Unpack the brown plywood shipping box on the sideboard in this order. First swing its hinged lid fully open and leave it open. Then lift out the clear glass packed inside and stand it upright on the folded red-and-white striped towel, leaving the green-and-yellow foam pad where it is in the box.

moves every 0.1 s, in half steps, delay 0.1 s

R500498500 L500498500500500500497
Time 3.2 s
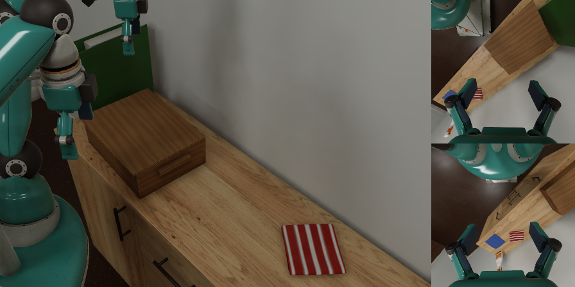C543 R441632400500600500502500600096e401610352 L448644504500600500502500600096e388613475

L497508494504502502500
L493522487513504505491
L488536479521506508500
L484548471527508508494
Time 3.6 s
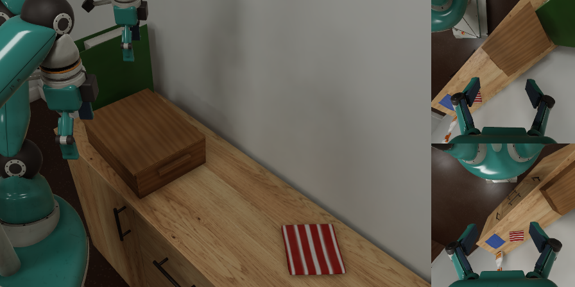C543 R441632400500600500502500600096e401610352 L448648502497600507504494600087e386612474

L482556467530508508500
L482558467529508511493
L484556466531508512500
L484558466532508511494
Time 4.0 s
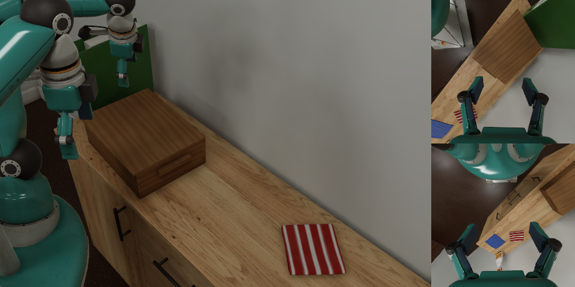C543 R441632400500600500502500600096e402610352 L444661495491595530512472595075e378612473

L484558466529510511500
L484558466529510511494
L482558467529508511500
L484558466529508511493
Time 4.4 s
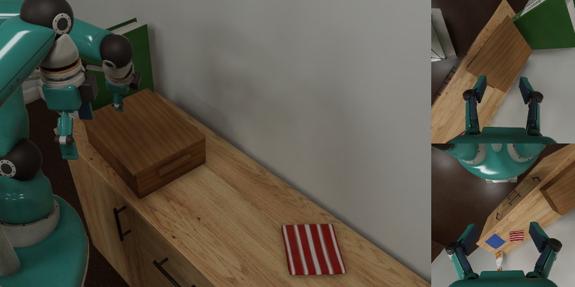C543 R441632400500600500502500600096e402610352 L440674487487584553521450584064e379612474

L485558464531508512500
L484556466531508512494
L484556466529508511500
L484558466529508511494
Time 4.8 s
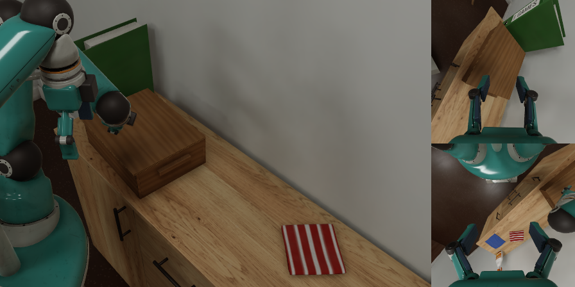C543 R441632400500600500502500600096e401610352 L437688479484567572532434568053e391611470

L484562466529508511500
L484570469529508511495
L488578476525508509500
L492582486521506508500
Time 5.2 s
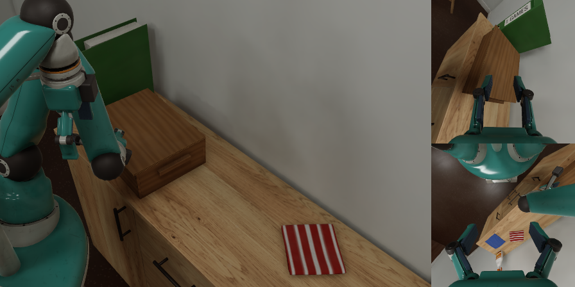C543 R441632400500600500502500600096e401610352 L434703472485546587541423548043e415615457

L496582496514504506500
L498582504508502503500
L501570510504502502500
L503552511
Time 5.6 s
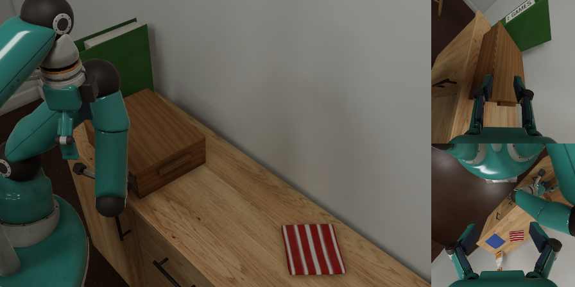C543 R441632400500600500502500600096e401610352 L433722472486536592546420538043e440631443

L501532507
hold
hold
hold
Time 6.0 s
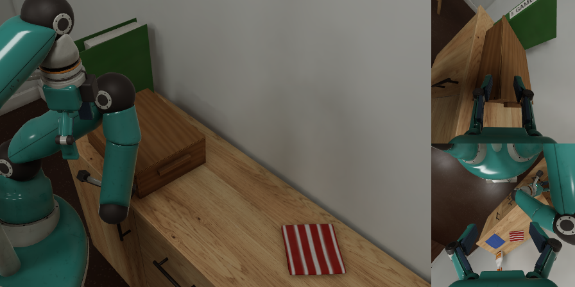C543 R441632400500600500502500600096e401610352 L433728473486536592546420538043e447639442

hold
hold
L499496501
L499494501
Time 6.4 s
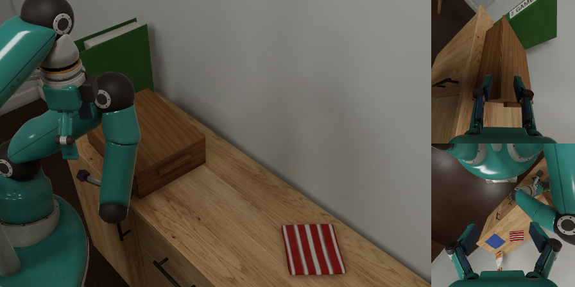C543 R441632400500600500502500600096e401610352 L433728473486536592546420538043e447638443

hold
hold
L501500501
L503508514
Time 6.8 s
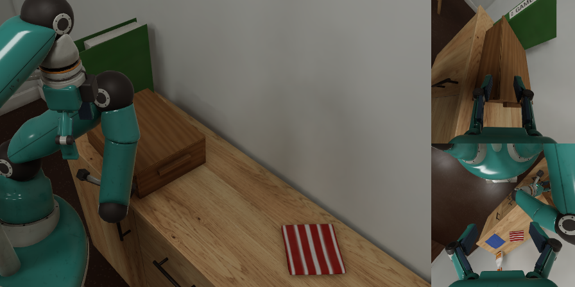C543 R441632400500600500502500600096e401610352 L433727473486536592546420538043e446638443

L506514530
L509518536
L509516533
L506512527500500500500
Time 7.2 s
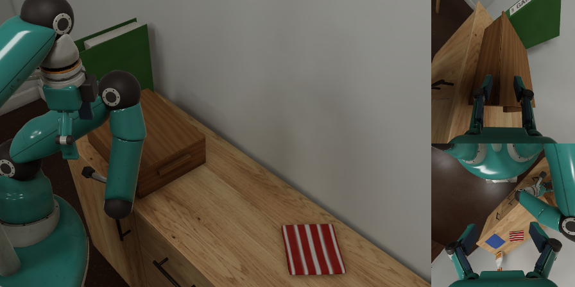C543 R441632400500600500502500600096e401610352 L435730479486536592546420538043e449641448

L505508520
L503494511
L501476504
L501454501499500501500
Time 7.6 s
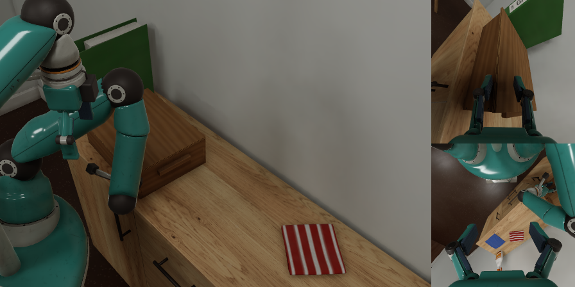C543 R441632400500600500502500600096e401610352 L436731483486536592546420539043e450643454

L503438503494502503500
L508420509491506503500
L515406513490510501500
L522400520489512500500
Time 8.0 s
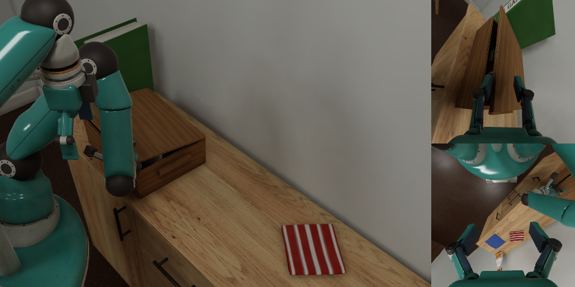C543 R441632400500600500502500600096e402610352 L438717484487541590549423542043e437629457

L529402528486514500500
L537410533483518497500
L546416539482520495497
L553422546480522494500
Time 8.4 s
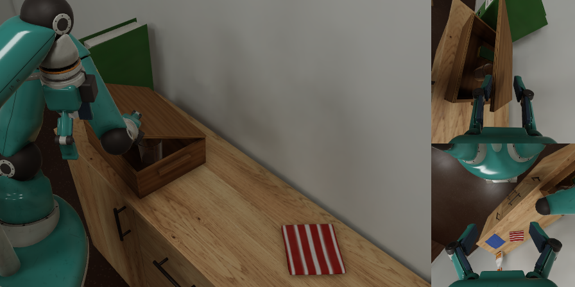C543 R441632400500600500502500600096e402610352 L444696491498553585553428545043e407614467

L558430552479522492496
L561438555478524491500
L562446557478524491497
L564452558476524490500
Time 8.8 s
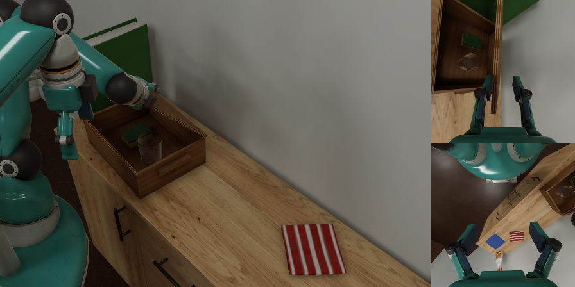C543 R441632400500600500502500600096e401610352 L457682502515567573557434549037e387612473

L567460561476524490500
L571466562476522490500
L574472562475520491500
L575478564478518491500
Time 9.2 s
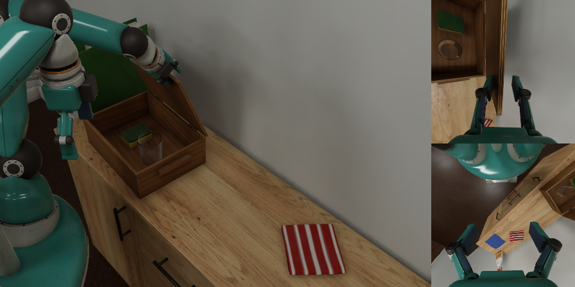C543 R441632400500600500502500600096e401610352 L472674516531577555560439552036e384612474

L573484565480516494497
L568492560483514497497
L560500551486510497497
L547504538490506498500
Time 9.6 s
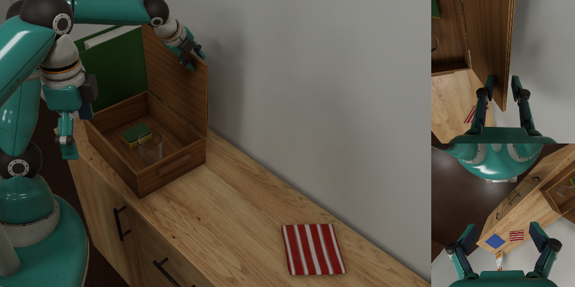C543 R441632400500600500502500600096e401610352 L488671530539583539564445554033e397616478

L533504526494502500500
L518502513
hold
hold
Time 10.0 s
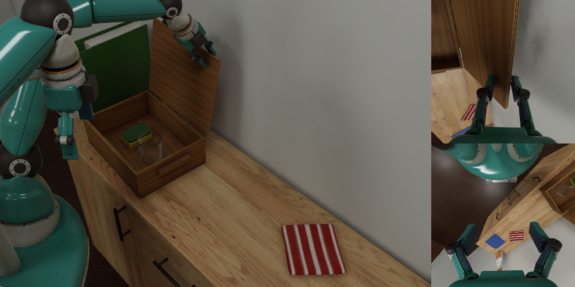C543 R441632400500600500502500600096e401610352 L495672535540585535565447555033e407621483

hold
L485478490500502500507
L469460477497502500520
L446474466483502500500
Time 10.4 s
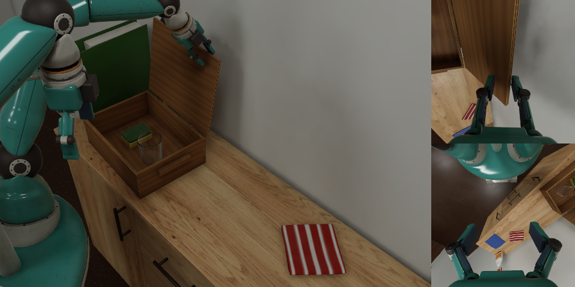C543 R441632400500600500502500600096e401610352 L492669534540585535565447554037e405620482

L427504459472506499522
L423532460465508501500
L427550464462508501516
L430564467462508501500
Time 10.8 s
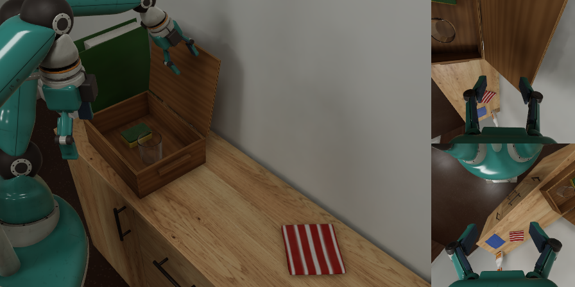C543 R441632400500600500502500600096e402610352 L477672525542590514567459562066e393615479

L433572470462508501512
L438578476465508501500
L445582480467506501508
L454588483470506501500
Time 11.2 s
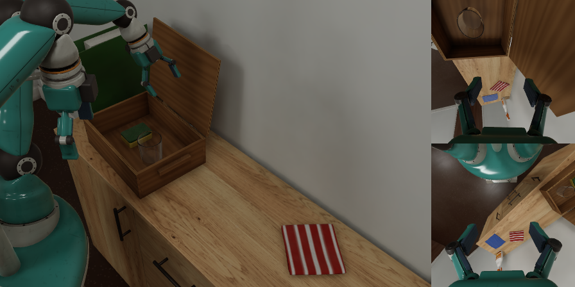C543 R441632400500600500502500600096e402610352 L463689519543590487571476567083e388615479

L461590488473506501505
L466592494476506501500
L470592495479506501503
L473592495479504501500
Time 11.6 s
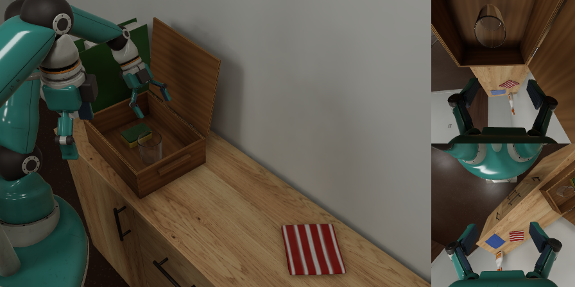C543 R441632400500600500502500600096e401610352 L455709517542585467574490567092e392619487

L476588498480504500500
L480572500484504501500
L484550498490502501500
L492524497494500500500
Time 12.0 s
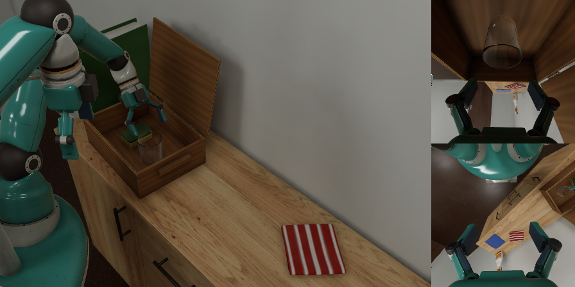C543 R441632400500600500502500600096e401610352 L450727516540579455576499565094e397629499

hold
hold
hold
L499522501
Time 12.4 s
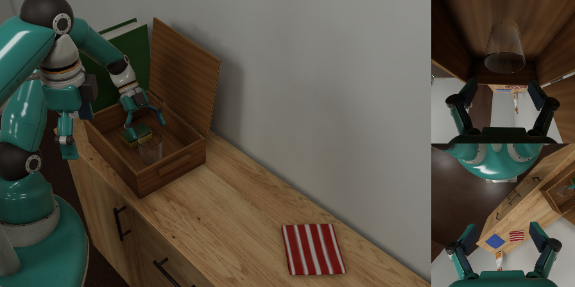C543 R441632400500600500502500600096e401610352 L450729516541578453576500566094e398632502

L499546501
L500558500
L500558500
L500550500
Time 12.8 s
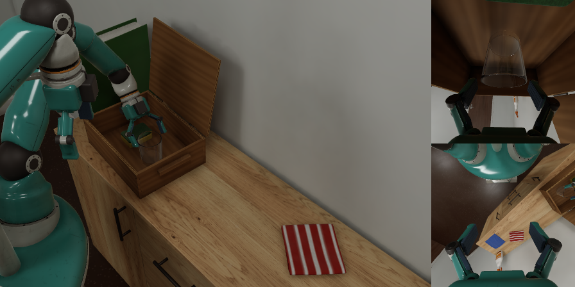C543 R441632400500600500502500600096e401610352 L450740516541578453576500565094e400636506

L500536500
L499518501
L497504500
L499498499
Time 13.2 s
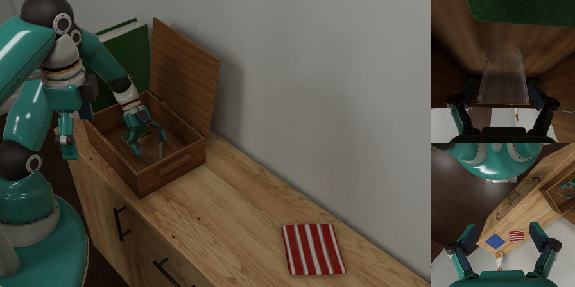C543 R441632400500600500502500600096e401610352 L450747516541578453576500566094e402642509

L500498500501500501468
L500498500
L500496500500500500500
hold
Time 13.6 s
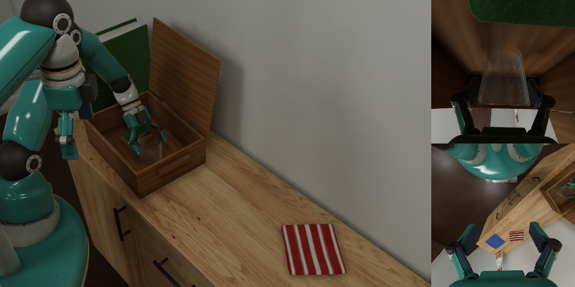C543 R441632400500600500502500600096e401610352 L450747516540579454576500565082e402642509

hold
hold
hold
hold
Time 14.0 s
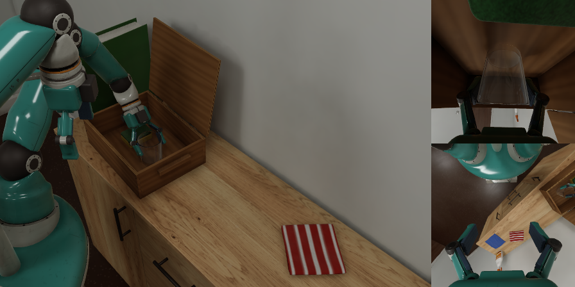C543 R441632400500600500502500600096e401610352 L450747516540579454576500566077e402642509

L500472500
L500444500
L499418499
L499404499
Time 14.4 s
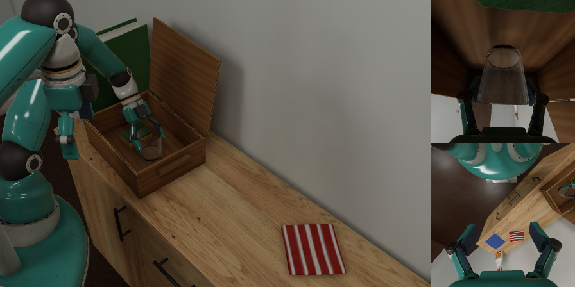C543 R441632400500600500502500600096e401610352 L450739516540579454575500566077e401638507

L503400497
L513404490499498499500
L535422475499492499500
L558442459500488500500
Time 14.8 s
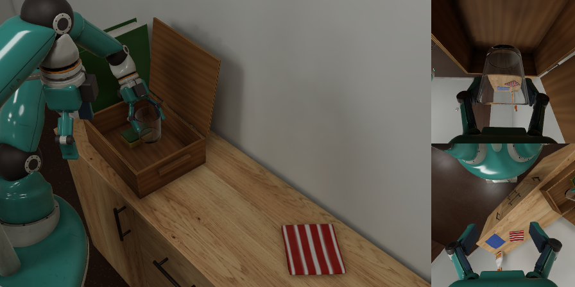C543 R441632400500600500502500600096e401610352 L452718514541579455574500567077e396627497

L573470446500486500500
L582492441499484499500
L586504440499482499500
L585506441500480500500
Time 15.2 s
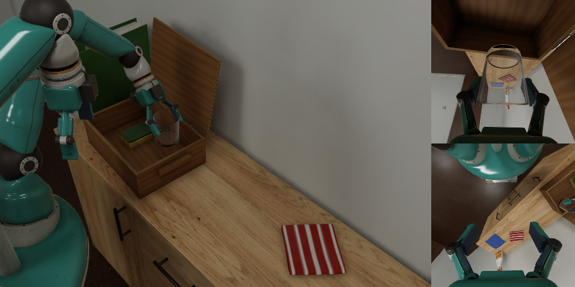C543 R441632400500600500502500600096e401610352 L466713504545579459568500574077e398623490

L583506440500482500500
L583506440499482499500
L583506440500482497500
L583506440501482499500
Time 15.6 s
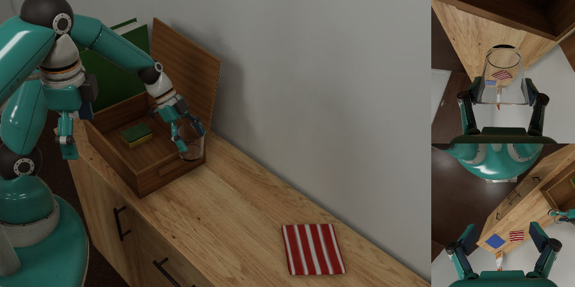C543 R441632400500600500502500600096e401610352 L488716489551579466555501583077e406623488

L583506440500482500500
L586504440499480499500
L585506441501480499500
L585506441501482499500
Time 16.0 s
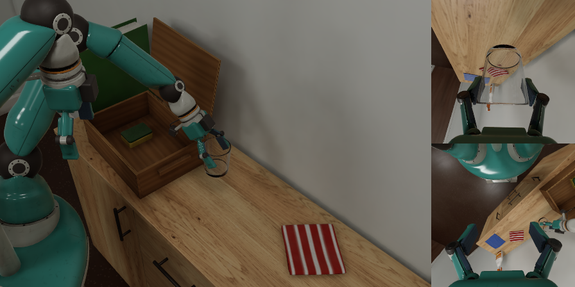C543 R441632400500600500502500600096e401610352 L507718475555579473543500590077e417626484

L586504440499482499500
L586504440499482499500
L586506440501482499500
L585506438501482499500
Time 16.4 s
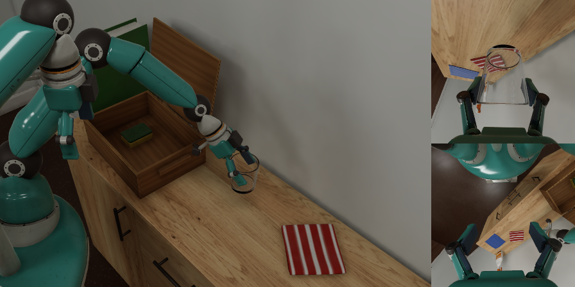C543 R441632400500600500502500600096e401610352 L526720462558579481530501595077e431632477

L585504438500482497500
L583504440500482497500
L585506441501482499500
L583508442501482499500
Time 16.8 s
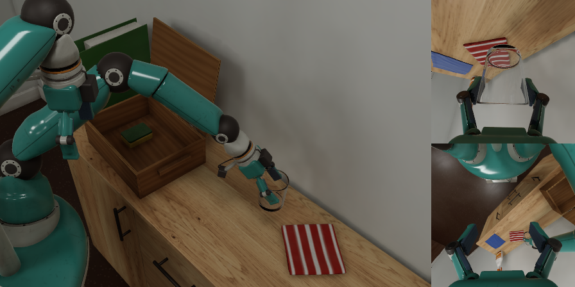C543 R441632400500600500502500600096e401610352 L545722448560579489517500599077e445641466

L580518445501482499500
L576530449500484497500
L563548456500488497500
L550560466501492499500
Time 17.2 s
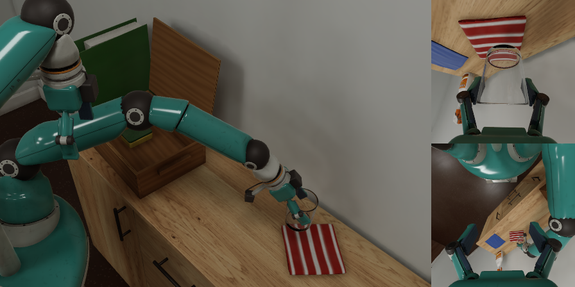C543 R441632400500600500502500600096e401610352 L562727436561579497505500600077e458657452

L532556478
L517544489
L507522496
L500506500
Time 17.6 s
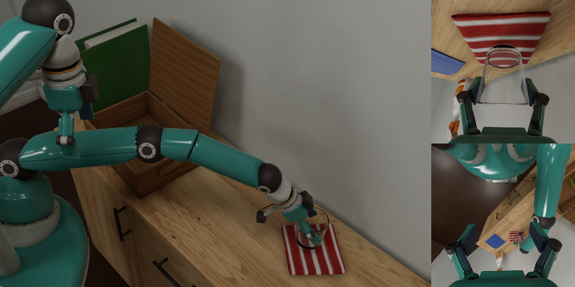C543 R441632400500600500502500600096e401610352 L569739432561579499502500600077e464675444

hold
hold
L499510501
L500522500
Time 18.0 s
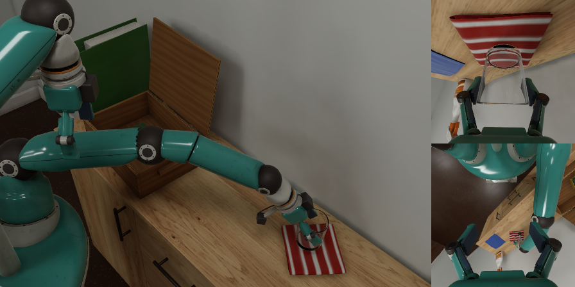C543 R441632400500600500502500600096e401610352 L569740432562579499502500600077e464676443

L499524499
L499514501
L496506501
hold
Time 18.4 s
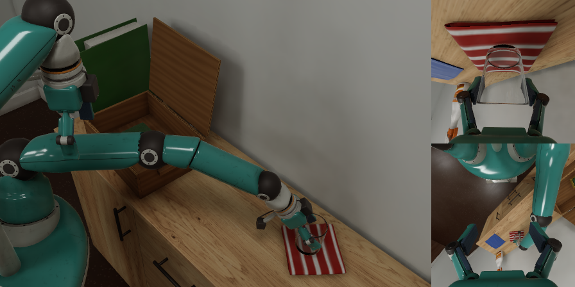C543 R441632400500600500502500600096e401610352 L569745432562579499502500600077e464680443

hold
hold
L500500500500500500519
hold
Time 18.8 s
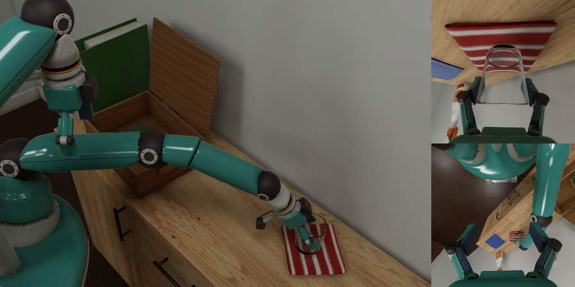C543 R441632400500600500502500600096e401610352 L569745432562579499502500600077e464680443

hold
hold
hold
hold
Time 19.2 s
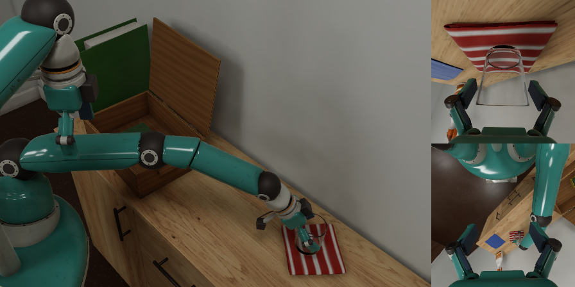C543 R441632400500600500502500600096e401610352 L569745432562579499502500600096e464680443

L499486499
L499466499
L497446500
L496432501
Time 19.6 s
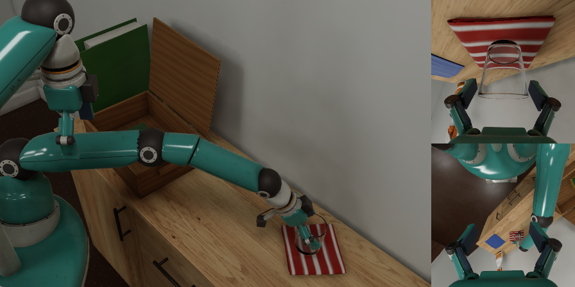C543 R441632400500600500502500600096e401610352 L569741432562579499502500600096e464678443

L487426501
L476422501
L465424503
L459428503
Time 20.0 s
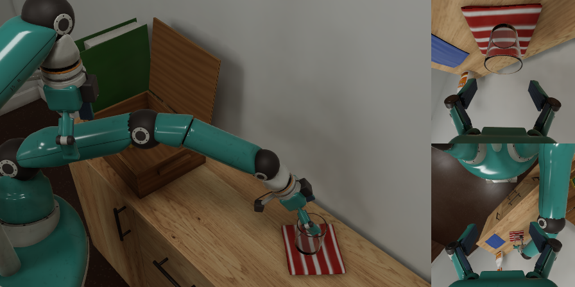C543 R441632400500600500502500600096e401610352 L565725432562579499502500600096e461665445

L460440502
L470454501
L482472501
L493488501
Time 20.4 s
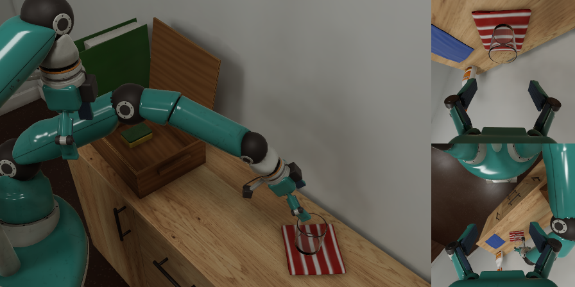C543 R441632400500600500502500600096e402610352 L558713432562578499502500600096e454650449

hold
hold
hold
hold
